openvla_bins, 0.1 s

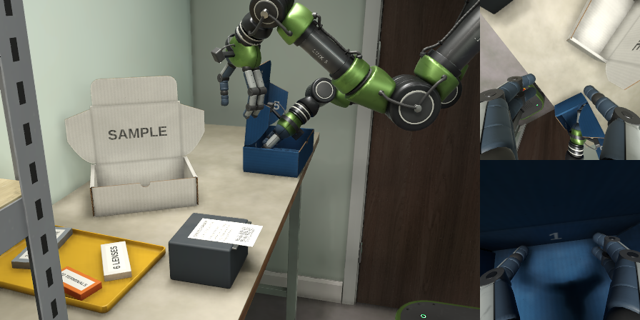R 66 -27 1433, -60 60 53, 37 -37 85, 99, tips 0 -58 146, 12 58 147, -12 57 147. L -5 -121 1081, -10 93 36, -63 -34 70, 74, tips 0 46 145, 12 -45 146, -12 -45 147. Base. Camera 1279, 0 -94 -33

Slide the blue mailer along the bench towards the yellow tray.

135 128 122 116 132 129 202 128 127 128 128 128 128 128 128 128 123 136 114 126 116 121 149 128 128 128 128 128 128 128 128 128 128 128 128
